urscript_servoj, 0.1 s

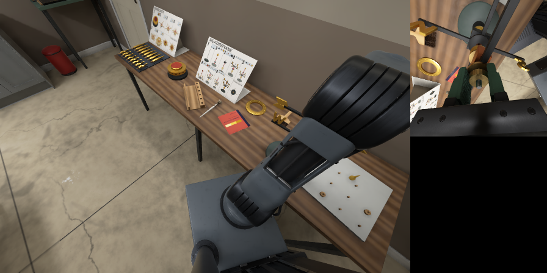R joints 61 11 104 0 65 -125, 262 -362 339, 0 0 -100, -90 44 0, 28. Torso joints 532. Base. Camera 7 151 786, 52 -12 -84, -22 -98 0
servoj([1.0616, 0.1878, 1.8224, 0.0016, 1.1282, -2.1736])
rq_move(178)
set_torso([0.532])
set_base([0.000, 0.000, 0.0000])

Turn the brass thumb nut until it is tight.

servoj([1.0594, 0.1898, 1.8201, -0.0002, 1.1282, -1.6907])
rq_move(255)
set_base([0.000, 0.000, 0.0001])
